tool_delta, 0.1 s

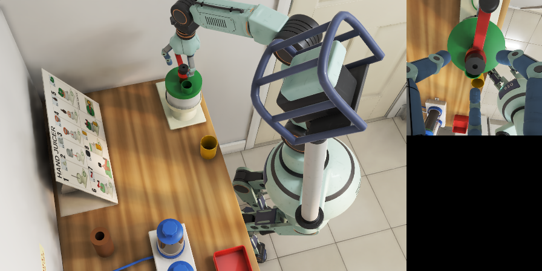R -17 1280 1028, -4 100 2, 100 5 -8, 70, tips 0 -44 147, 37 20 147, -36 23 147. Base. Camera 1570, 3 86 51, 100 -4 0

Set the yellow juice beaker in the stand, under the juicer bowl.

R501499478513507500522t500490500i510507500m490505499
